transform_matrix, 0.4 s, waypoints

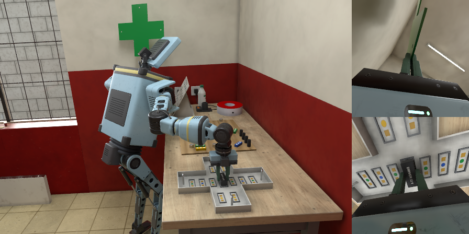R -84 -774 27, 0 0 -100, 77 -64 0, 27. L 345 343 478, 7 3 100, -87 -49 8, 4. Base. Camera -855 -1374 635, 62 72 -32, 74 -67 -5
right matrix: 0.642 0.767 -0.001 -0.084 0.767 -0.642 0.003 -0.774 0.001 -0.003 -1.000 0.027; gripper: 0.027
left matrix: -0.494 -0.867 0.070 0.345 0.869 -0.493 0.035 0.343 0.004 0.078 0.997 0.478; gripper: 0.004
base: 0.000 0.000 0.000

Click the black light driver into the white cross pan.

right matrix: 0.642 0.767 -0.002 -0.084 0.767 -0.642 0.003 -0.774 0.001 -0.003 -1.000 0.005; gripper: 0.000
left matrix: -0.494 -0.867 0.070 0.345 0.869 -0.493 0.030 0.342 0.008 0.075 0.997 0.479; gripper: 0.000
